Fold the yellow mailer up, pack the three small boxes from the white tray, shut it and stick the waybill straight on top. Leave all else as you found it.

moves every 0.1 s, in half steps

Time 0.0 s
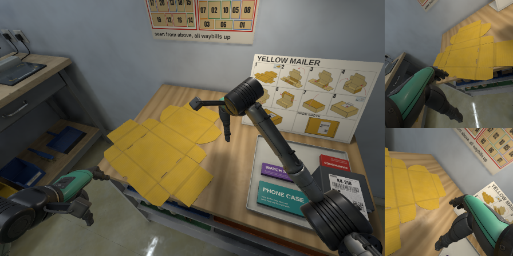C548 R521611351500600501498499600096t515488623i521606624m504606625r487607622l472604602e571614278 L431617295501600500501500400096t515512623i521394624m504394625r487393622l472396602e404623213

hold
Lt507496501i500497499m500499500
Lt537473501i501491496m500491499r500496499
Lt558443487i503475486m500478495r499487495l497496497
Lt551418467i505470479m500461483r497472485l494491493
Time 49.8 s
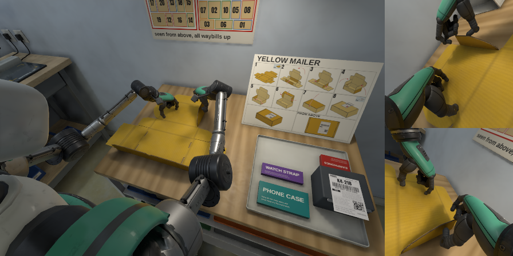C548 R501644416486598515458481589030t516514608i516577609m506543574r490540566l478539559e508611307 L463654416500600499428499431039t514489623i515414624m506457575r490460566l478461559e383621346

R501444476482516483500t500490515i499513516 L490470506505506497500t501500495i500505490
R495448477479518482500t500494512 L478474514508514495500t501498487i500507483
R478466483483524487500 L463488528510518494500t501497484i501505486
R451490490489530493500i500499501 L449494543510520494500t501492495i500505499m500500499
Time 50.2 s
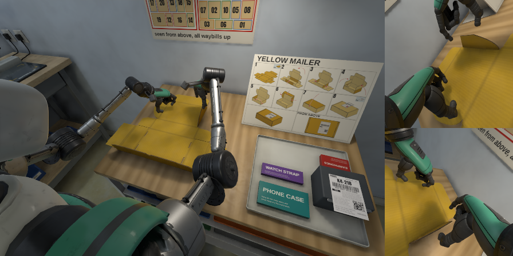C548 R500633412498600503470496595046t515505622i515590624m506543574r490540566l478539559e510609307 L459649419503600504423505437030t516485612i516423609m506457575r490460566l478461559e379620347

R430508494493534497500t500499501 L441498553510520494500t500503498i500498499
R420514496494534499500 L438498555510520494500t499500500i500502498
R436536495494530499500 L439504557508518495500t500491495i502511492m500500498r500500498l501500499
R463564497497522499500 L443510559507516493500t502478493i504519491m500500497r500500497l501500497
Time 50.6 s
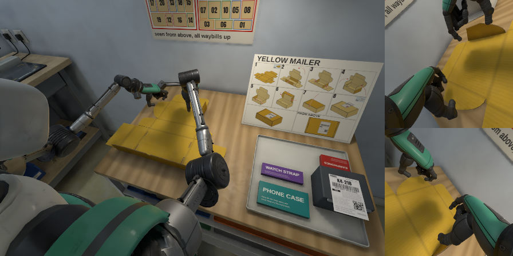C548 R486637410500600500493500600047t515504623i515589624m506543574r490540566l478539559e504613307 L447648431508599511415512449026t515482609i517427607m506456573r490460565l478461559e373618349

R485584498500512500500 L461520543503510493500t501502497i500496501m500500501r500500501l500500501
R494586499 L486526518502504496500i498489504
R499568498 L499532503t499513501r500500502l500500502
R501544497 L501538497i499495501
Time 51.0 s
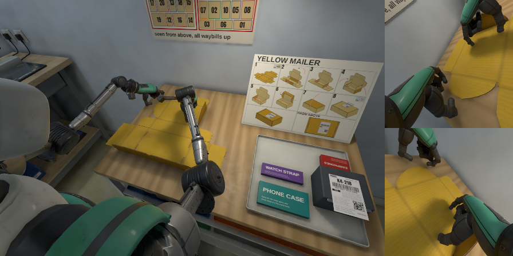C548 R484653410499600500498500600047t515504623i515589624m506543574r490540566l478539559e501619304 L442654437512599512413516453027t516482607i516424607m506457574r490460566l478461560e373617350

R501526497 L500528500
R502528499t498500500i501501500 L500516500
R502530499t497500500
hold
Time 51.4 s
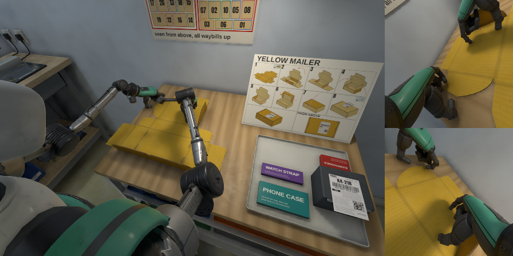C548 R484653411499600501499499600047t515504623i514589624m506543574r490540566l478539559e501619304 L442657436512599512413516453029t516483607i516423608m506457574r490460566l479461560e374617350

L500504504
Ri502501500
hold
R503532498
R503534498
R503536498i502501501
hold
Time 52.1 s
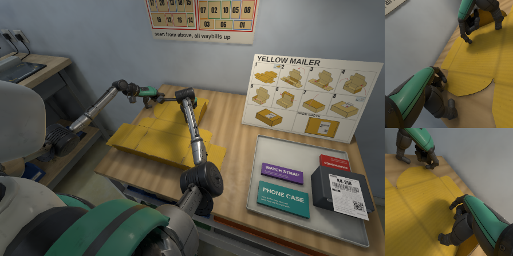C548 R484653411499600501499499600047t514504623i514589624m506543574r490540566l478539559e501619305 L442657437512599513413516453029t516483607i516423608m506457574r490460566l479461560e374617350

hold
R502538496t497501499i503502500
L502508503
Rt496502499 L502512503
Rt498502500i503502501 L500514504
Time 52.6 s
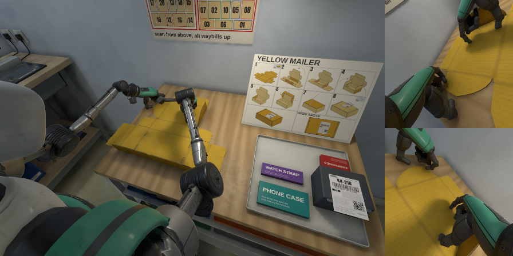C548 R483653410499600501499499600048t514504622i515590623m506543574r490540566l478539559e501619305 L442658436512599513413516453029t516483607i516423608m506457574r490460566l479461560e374618349

Ri503501501 L501514506
L502504503
Ri502500501 L502504503
hold
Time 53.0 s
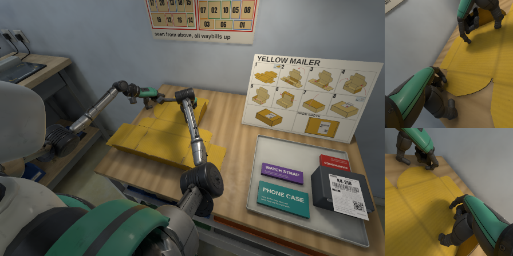C548 R483653410499600501499499600047t514504623i515590624m506543574r490540566l478539559e501619304 L442658436512599512413516453029t516483607i516423608m506457574r490460566l479461560e374618349

L501506506
Rt498501501
hold
hold
L505506504
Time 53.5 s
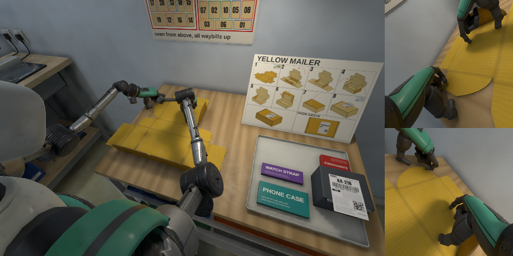C548 R483653411499600501499499600047t514504623i515589624m506543574r490540566l478539559e501619305 L442658436512599512413516453029t516483607i516423608m506457574r490460566l479461560e374618349

L508506502
Rt497502500 L512506500t501501500
L512506500t501501500
Ri501501500 L512506500
